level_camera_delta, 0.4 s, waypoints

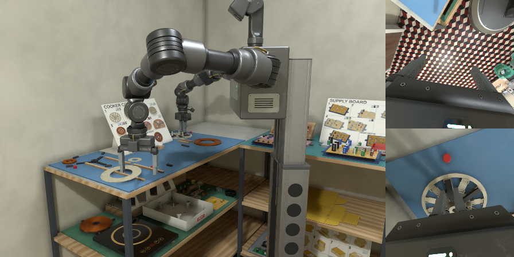R -69 434 2076, 0 100 0, 79 0 -62, 19. L -191 354 1017, 0 100 0, 98 0 -21, 110. Base. Camera 1312, 0 20 98, 100 1 0

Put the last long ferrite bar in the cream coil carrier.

R507467415505460497513 L501500499501500500500 B500500501
